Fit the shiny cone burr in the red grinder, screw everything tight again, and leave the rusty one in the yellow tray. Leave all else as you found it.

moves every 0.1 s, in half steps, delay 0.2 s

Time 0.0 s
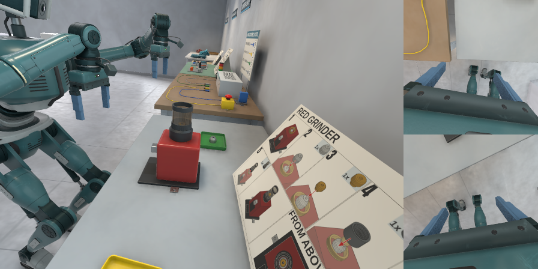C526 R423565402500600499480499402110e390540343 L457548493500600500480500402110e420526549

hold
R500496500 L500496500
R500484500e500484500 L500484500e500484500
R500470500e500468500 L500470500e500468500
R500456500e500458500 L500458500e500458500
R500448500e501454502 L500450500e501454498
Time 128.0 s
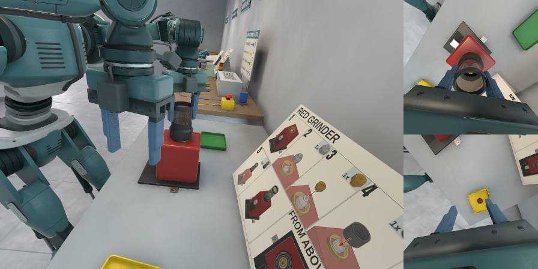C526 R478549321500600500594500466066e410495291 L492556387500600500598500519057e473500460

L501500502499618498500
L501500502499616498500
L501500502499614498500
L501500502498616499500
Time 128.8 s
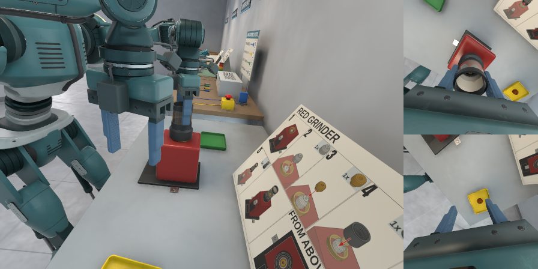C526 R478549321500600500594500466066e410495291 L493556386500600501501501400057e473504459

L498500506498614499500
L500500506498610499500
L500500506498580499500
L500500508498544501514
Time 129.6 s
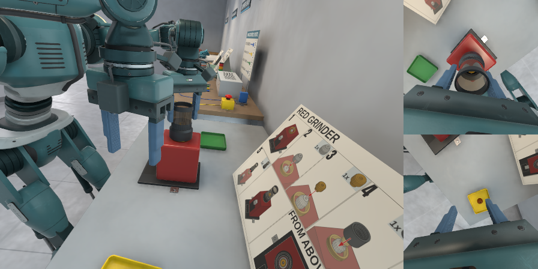C526 R478549321500600500594500466066e410495291 L493556387500600500413500451069e474506460

L501500498
hold
hold
L500500500500454500500
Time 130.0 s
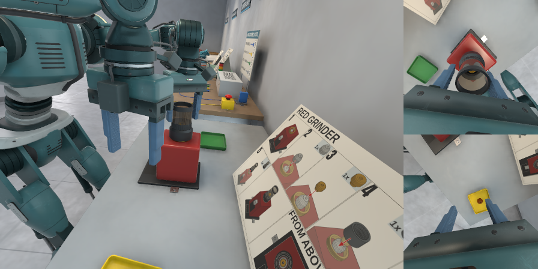C526 R478549321500600500594500466066e410495291 L493556387500600500413500451069e474506460

L500500500500408500500
L500500500500390500500
L500500500500388500500
L500500500500388500500
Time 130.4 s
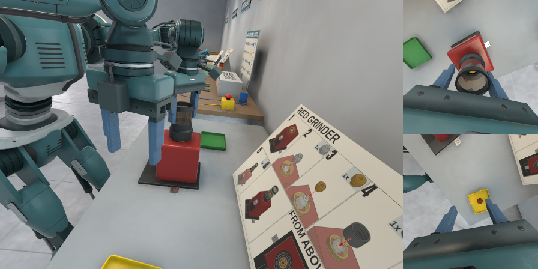C526 R478549321500600500594500466066e410495291 L493556387500600500451500413069e474505460

L498500499499388502500
L498500499499388502500e498484499
L500500500500390500500
L500498500500390500500
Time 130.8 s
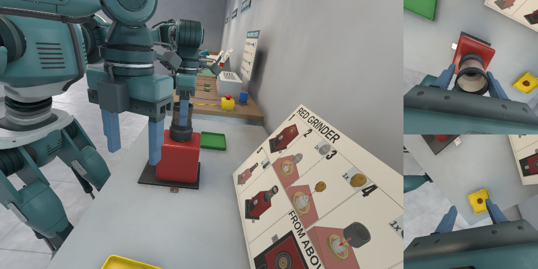C526 R478549321500600500594500466066e410495291 L493557387500600500532500405069e473504460

L500500500500390500500
L502500501500388500500
L500500500500388500500
L500500500500388500500
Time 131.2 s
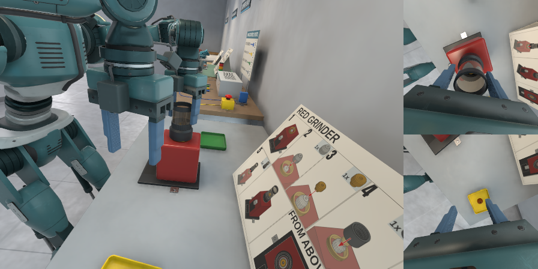C526 R478549321500600500594500466066e410495291 L493556387500600500595500470069e473501460

L500500500500388500500
L500500500499388502500
L498500499499388502500
L500500500500390500500
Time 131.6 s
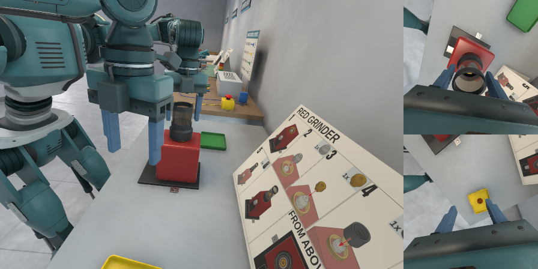C526 R478549321500600500594500466066e410495291 L493557387499600500586501551069e473500460

L500500500500390500500
L500500500500390500500e495480496
L500500500500396500460
L499498498500436500460
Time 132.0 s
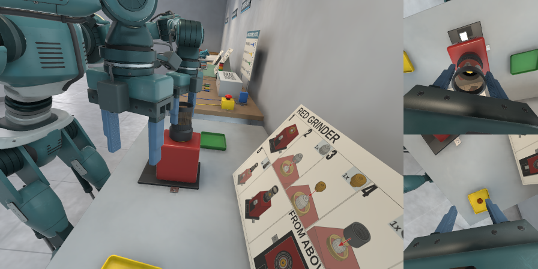C526 R478549321500600500594500466066e410495291 L493557387500600500521500598069e472497459

L500500500500476500460
L501498504502496501460
L501500504500508500490
L501500504500548500490
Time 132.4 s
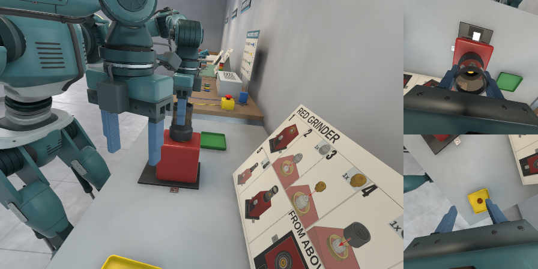C526 R478549321500600500594500466066e410495291 L492557386500600500502500600057e472495459

L501500504500588500490
L501500504500608500500
L503500505500612500500
L503500505500612500500
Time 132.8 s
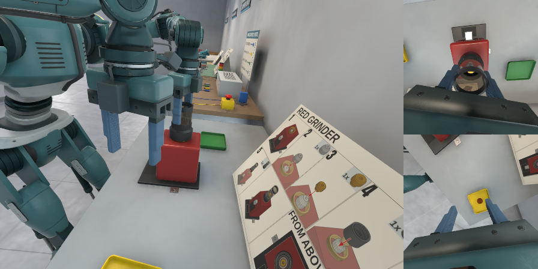C526 R478549321500600500594500466066e410495291 L492557386500600500552500585056e472498459

L503500505500612500500
L503500505500614500500
L503500505500612500500
L503500505500612500500
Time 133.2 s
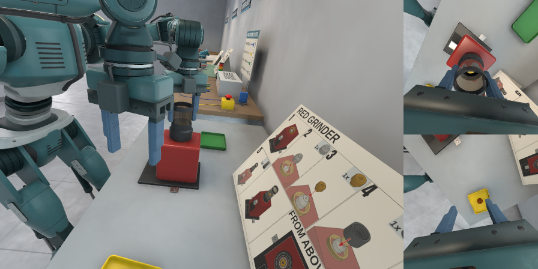C526 R478549321500600500594500466066e410495291 L492557386500600500600500509056e473500459

L503500505498612499500
L503500505498612499500
L503500505498614499500
L503500505498612499500
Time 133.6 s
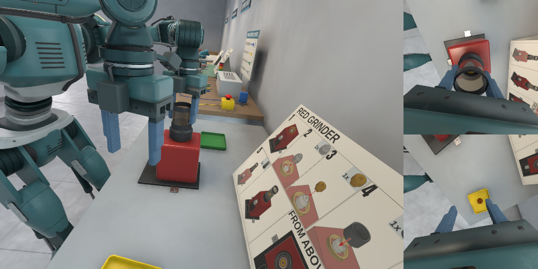C526 R478549321500600500594500466066e410495291 L492557386500600501574501432056e473503459

L503500505498612499500
L503500505498614499500
L503500505498612499500
L503500505498612499500
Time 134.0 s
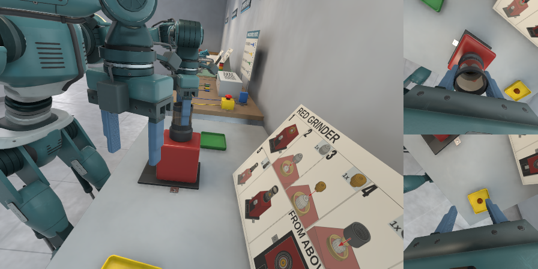C526 R478549321500600500594500466066e410495291 L492557386500600501500501400056e474505459

L503500505498606499500
L503500505498568499500
L502500507500534500500
L500500506
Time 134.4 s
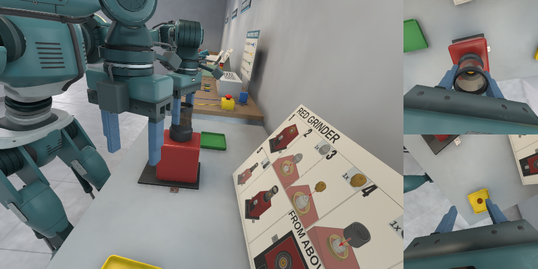C526 R478549321500600500594500466066e410495291 L493557386500600500449500414058e474506459

hold
L500500506500510500523
hold
hold
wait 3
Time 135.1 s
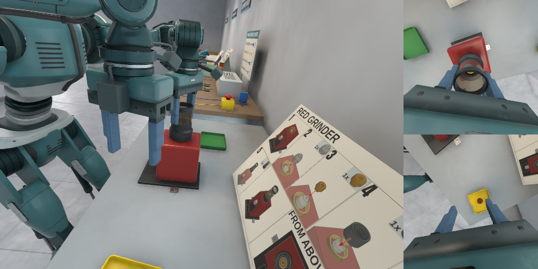C526 R478549321500600500594500466066e410495291 L493557386500600500447500415057e474506459

hold
hold
L500498500
L500482500
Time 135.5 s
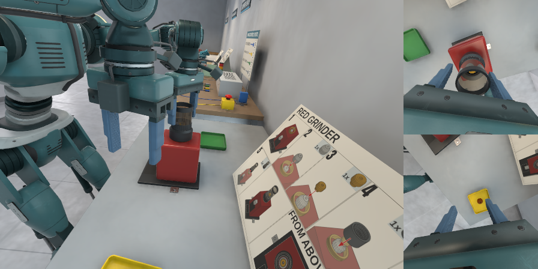C526 R478549321500600500594500466066e410495291 L493557387500600500444500417080e474506460

L500458500
L498426506
L492404519e492448514
L476422553e495452553
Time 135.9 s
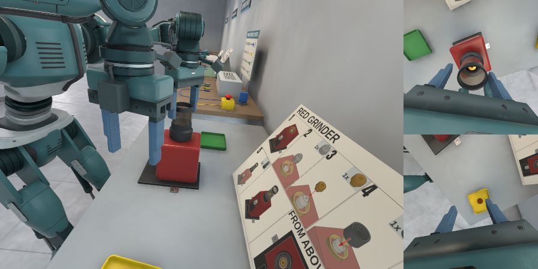C526 R478549321500600500594500466066e410495291 L492545388500600500443500418080e473502460

L459456588e499476594
L451480608e497494614
L451494608e490500610
L460502584
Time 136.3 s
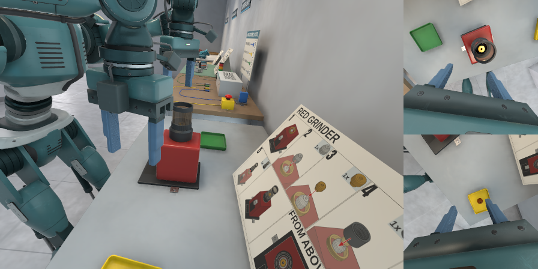C526 R478549321500600500594500466066e410495291 L484536407501600500443500418080e472495477

L473502557
L485500529
hold
hold
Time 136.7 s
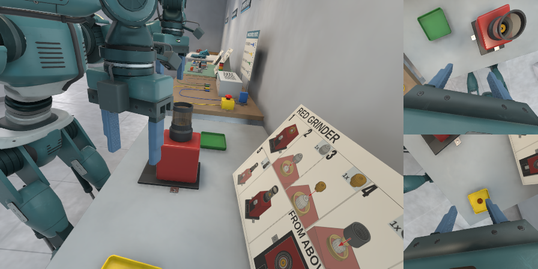C526 R478549321500600500594500466066e410495291 L479536418500600500443500418080e470496491

hold
hold
hold
hold
